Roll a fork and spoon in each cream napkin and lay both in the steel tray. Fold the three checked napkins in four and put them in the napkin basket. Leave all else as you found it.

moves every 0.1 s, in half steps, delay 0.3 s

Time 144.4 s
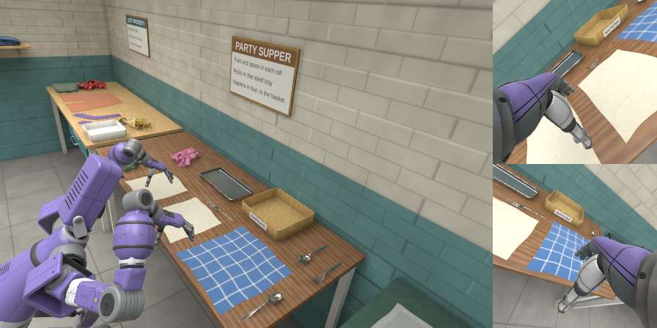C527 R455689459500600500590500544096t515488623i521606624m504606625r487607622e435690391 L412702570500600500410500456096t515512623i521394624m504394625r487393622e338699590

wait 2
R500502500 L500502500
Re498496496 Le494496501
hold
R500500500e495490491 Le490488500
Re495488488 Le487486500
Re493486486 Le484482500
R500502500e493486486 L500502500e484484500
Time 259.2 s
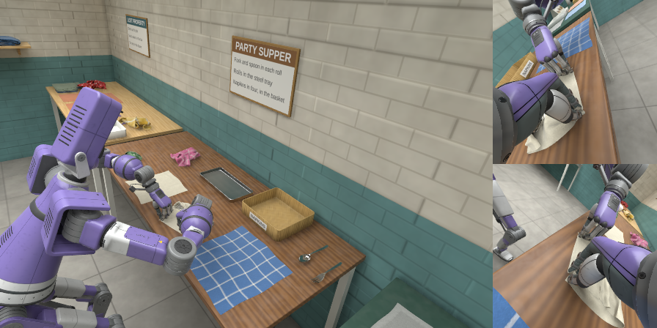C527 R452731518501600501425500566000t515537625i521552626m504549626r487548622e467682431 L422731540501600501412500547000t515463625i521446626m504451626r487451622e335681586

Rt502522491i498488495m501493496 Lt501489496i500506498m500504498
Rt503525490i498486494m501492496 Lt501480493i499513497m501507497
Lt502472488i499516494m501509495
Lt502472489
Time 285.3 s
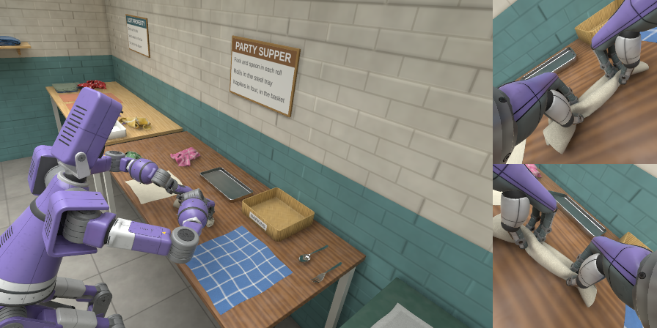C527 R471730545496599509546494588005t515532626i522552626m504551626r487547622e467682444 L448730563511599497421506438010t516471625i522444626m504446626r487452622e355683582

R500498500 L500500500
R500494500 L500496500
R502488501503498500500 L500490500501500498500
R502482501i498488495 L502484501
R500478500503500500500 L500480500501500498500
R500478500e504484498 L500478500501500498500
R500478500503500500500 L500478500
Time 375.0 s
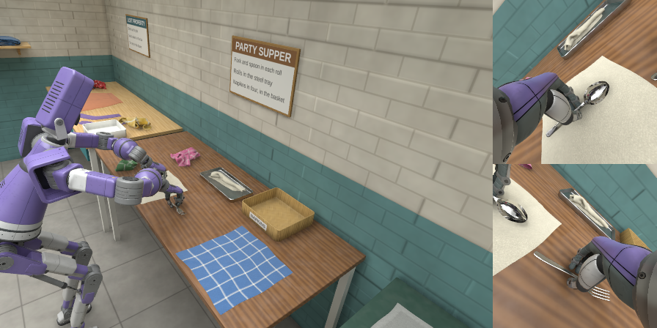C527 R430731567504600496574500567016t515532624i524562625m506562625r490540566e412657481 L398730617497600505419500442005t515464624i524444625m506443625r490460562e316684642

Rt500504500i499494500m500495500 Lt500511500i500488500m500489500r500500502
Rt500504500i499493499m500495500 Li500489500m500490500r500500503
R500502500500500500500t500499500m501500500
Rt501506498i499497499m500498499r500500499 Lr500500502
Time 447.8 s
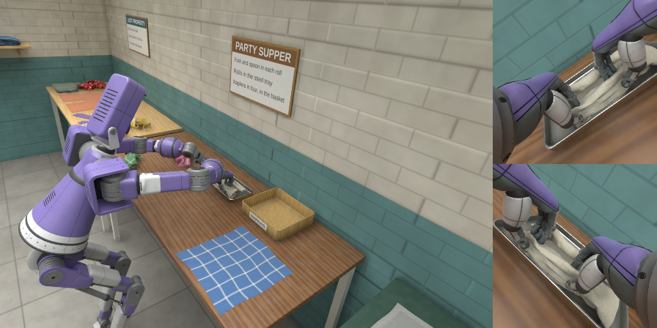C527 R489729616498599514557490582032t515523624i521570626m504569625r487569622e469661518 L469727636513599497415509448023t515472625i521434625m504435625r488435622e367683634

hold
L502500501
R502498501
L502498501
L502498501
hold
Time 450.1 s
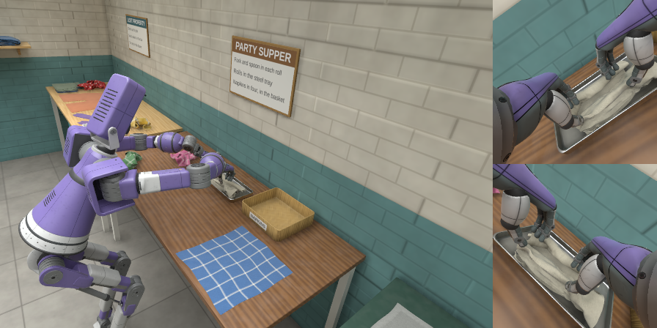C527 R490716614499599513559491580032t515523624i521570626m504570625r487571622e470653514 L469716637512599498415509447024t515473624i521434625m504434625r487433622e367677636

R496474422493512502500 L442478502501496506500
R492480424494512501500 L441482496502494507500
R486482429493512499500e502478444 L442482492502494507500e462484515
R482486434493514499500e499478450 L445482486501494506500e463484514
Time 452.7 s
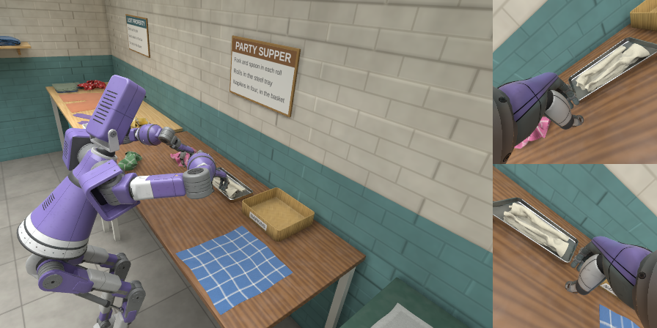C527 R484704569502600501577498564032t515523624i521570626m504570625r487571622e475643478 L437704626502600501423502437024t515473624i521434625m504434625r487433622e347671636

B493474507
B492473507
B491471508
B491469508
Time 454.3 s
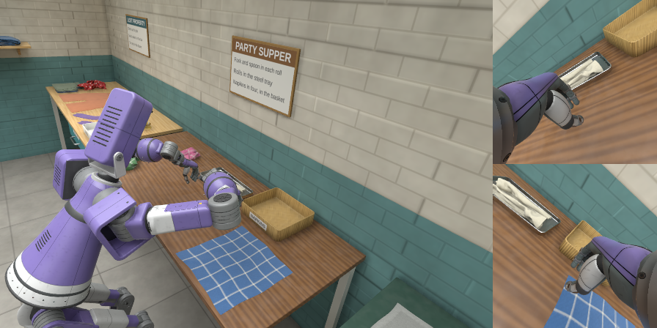C527 R503704530501600501570498571032t515523624i521570626m504570625r487571622e503643439 L450704582502600501430502429024t515473624i521434625m504434625r487433622e359671582

B489458511
B488458511
B489459511
B489460511
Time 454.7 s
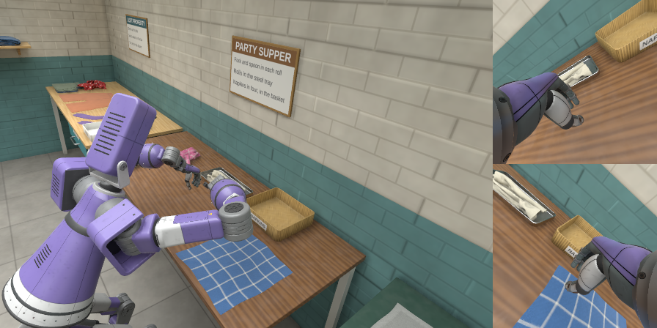C527 R509704518501600501568498573032t515523624i521570626m504570625r487571622e513643427 L455704568502600502432502427024t515473624i521434625m504434625r487433622e364671566

B489460511
B489462510
B490463510
B490463510
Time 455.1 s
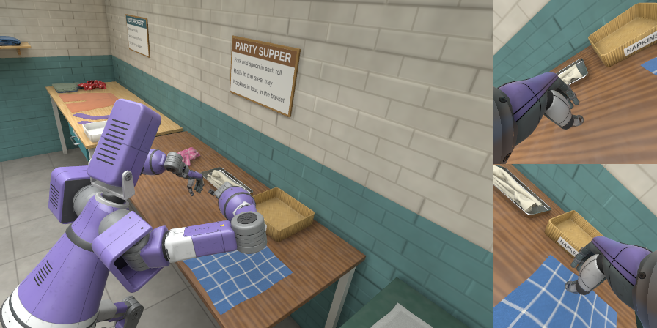C527 R516704507501600501565498576032t515523624i521570626m504570625r487571622e522643416 L460704555502600502434502425024t515473624i521434625m504434625r487433622e370671550

B490465510
B490465509
B491468508
B492470508
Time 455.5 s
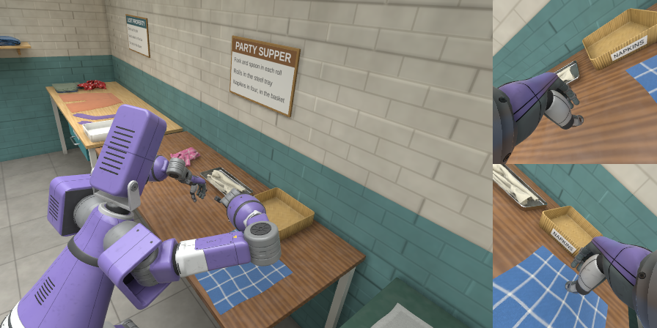C527 R523704497501600501563498578032t515523624i521570626m504570625r487571622e531643407 L465704544502600502437502423024t515473624i521434625m504434625r487433622e375671536

B492472508
B493473508
B493474507
B494477506
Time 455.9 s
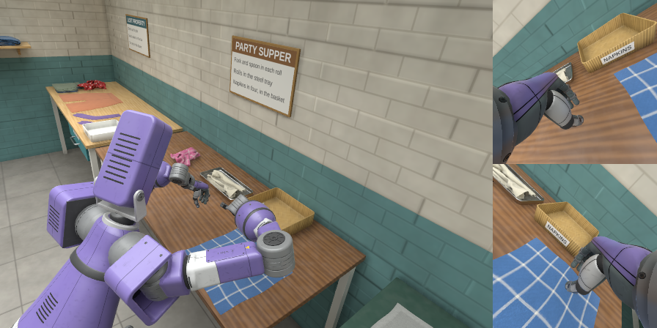C527 R528704489501600501561498579032t515523624i521570626m504570625r487571622e539643399 L470704534502600502439502421024t515473624i521434625m504434625r487433622e380671524

B494479505
B495482505
B495484504
B496487504
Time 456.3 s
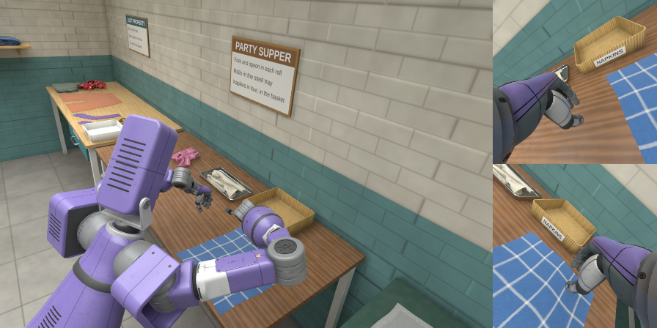C527 R533704483501600502560498580032t515523624i521570626m504570625r487571622e545643393 L473704527502600502440502420024t515473624i521434625m504434625r487433622e383671515

B497489503
B498491502
B498494501
B499497501
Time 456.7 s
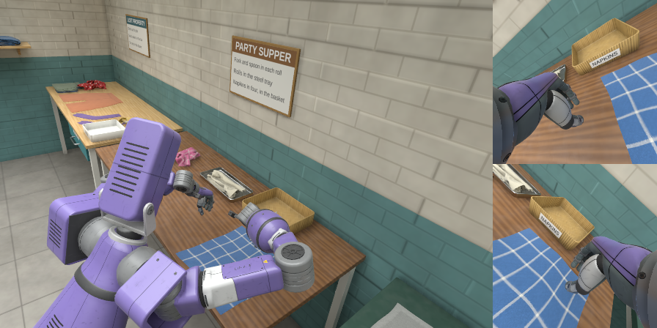C527 R535704479501600502559498581032t515523624i521570626m504570625r487571622e549643389 L475704523502600502441502419024t515473624i521434625m504434625r487433622e386671510

hold
hold
hold
hold
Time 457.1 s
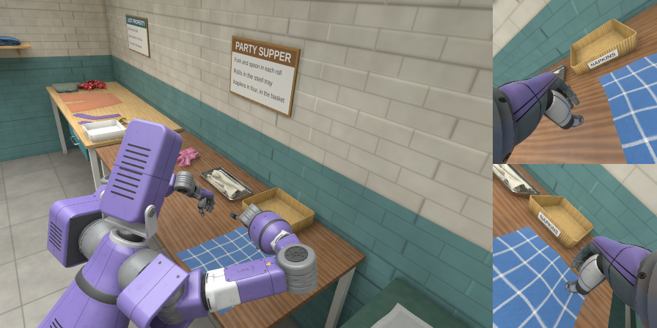C527 R536704478501600502559498581032t515523624i521570626m504570625r487571622e550643388 L476704521502600502441502419024t515473624i521434625m504434625r487433622e386671508

R502500501500496500500t500499500i500501500m500501500r500502500 L502500491500506500500t500501500i500499500m500499500r500499500
R503500505500492500500t500494500i500506500m500506500r500506500 L501502483500514500500t500507500i500493500m500493500r500493500
R505500509500486500500 L502502473500520500500t500510500i500490500m500490500r500490500
R505502509500482500500 L503502464500526500500
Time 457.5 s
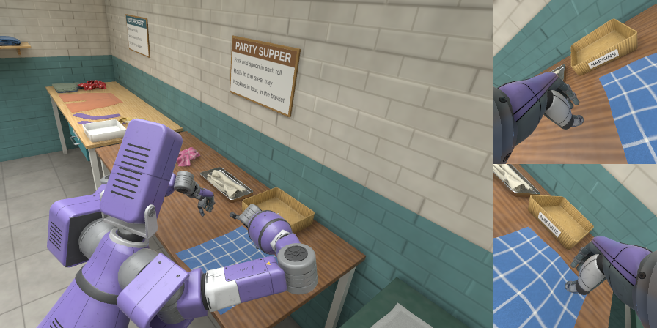C527 R536704478501600502558498582033t515523624i521570626m504571625r487571622e550643388 L476704521502600502440502420024t515473624i521433625m504434625r487433622e386671508

R507504511500480500500 L504504460500530500500
R507504514500478500500 L504506457502534501500
R506504515500478500500 L505506455502536501500
R506504515501478498500 L505506455500534500500
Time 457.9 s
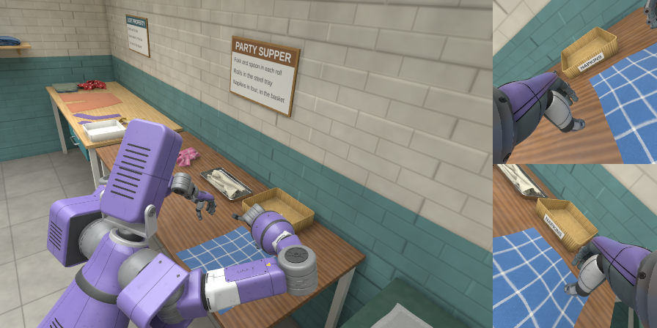C527 R537705480501600501548498588044t515517624i521576626m504576625r487576622e550644387 L477705514502600502427503432043t515482624i521424625m504424625r487423622e384672508

R506506515501476498500 L504508457500534500500
R504506514500478500500 L504508457500534500500
R504508514500478500500 L504510457499534502500
R506508515500478500500e498500509 L504510457499534502500e497498500
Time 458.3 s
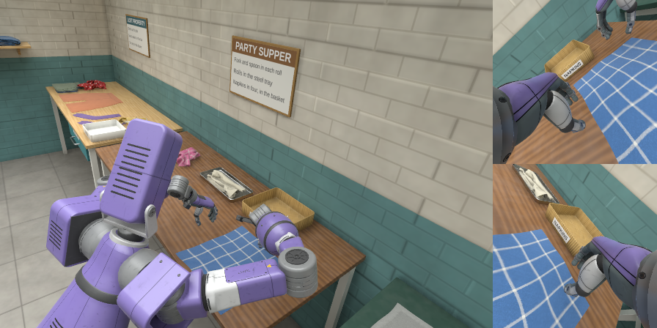C527 R539706483502600502532498595044t515517624i521576626m504576625r487577622e551645388 L478706505502600502412503453044t515483624i521423625m504424625r487423622e383673508

R506508515498478499500 L504510457500534500500
R505508517500478497500 L503508458500534500500
R503510515500476500500 L503510458500534500500
R505510517500476500500 L504510457500536500500
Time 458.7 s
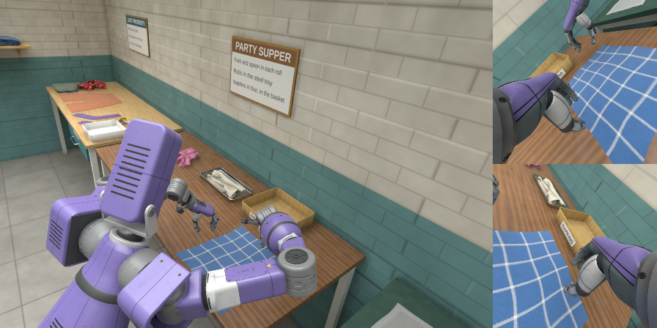C527 R540707486502600501517498599044t515517624i521576626m504576625r487577622e550646389 L479708496502600502403502476044t515483624i521423625m504424625r487423622e382673507

R505510517500476500500 L503512456500536500500
R503510515501476498500 L501512457500534500500
R502512517501474498500 L503512456500534500500
R502512517501474498500 L503512456500534500500
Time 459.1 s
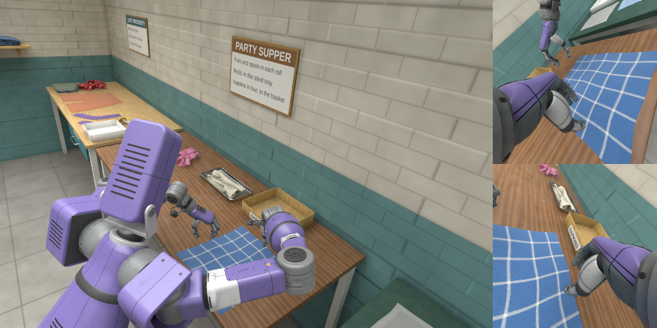C527 R540709490502600502500498600044t515517624i521576626m504576625r487577622e550648392 L479710487502600502400502501044t515483624i521423625m504424625r487423622e383674507

R503512518501474498500 L501512457500534500500
R502514520501474498500 L501512457500534500500
R500516518501474498500 L501514457500534500500e519502502
R500518518501474498500 L501516457500534500500
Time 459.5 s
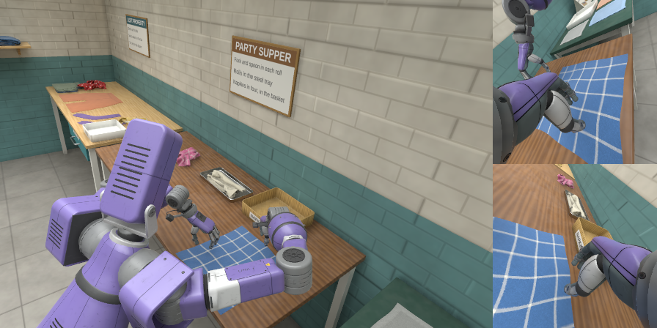C527 R541712494502600503481498598044t515517624i521576626m504576625r487577622e550652396 L480713478503600502403502526044t515483624i521423625m504424625r487423622e386676507

R500520518500472497500 L502518460500534500500
R500522518500472497500e488522534 L500520462500534500500
R500524518501474498500e487522531 L500522462500534500500
R502526517501474498500e485524537 L503524461500534500500
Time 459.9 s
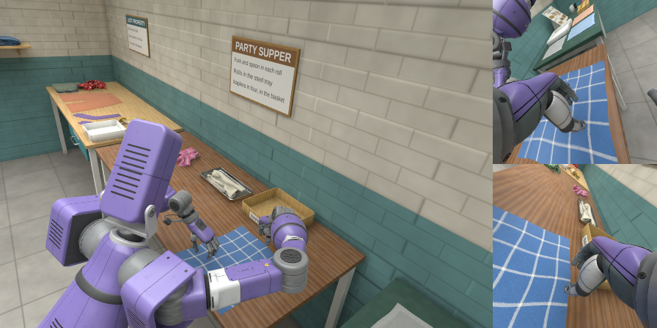C527 R541715498503600504463498593044t515517624i521576626m504576625r487577622e548658401 L480716469503600502413502549044t515483624i521423625m504424625r487423622e390678508

R503532515500476500500 L503530464500532500500
R501536514500478500500 L504534470500530500500
R501544511500482497500 L502540476500524500500
R501544508501488498500 L503540484500518500500
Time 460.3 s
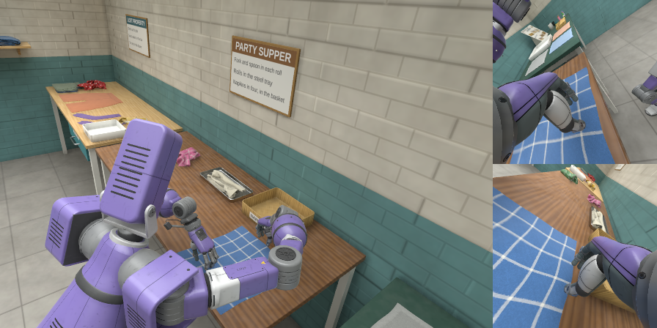C527 R541721501503600504446498584044t515517624i521576626m504576625r487577622e545663409 L481721461504600501427502569044t515483624i521423625m504424625r487423622e395681507

R500538503500494500500 L502534491500510500500
R500524500500498500500 L501524498
R500512500 L498514499
hold
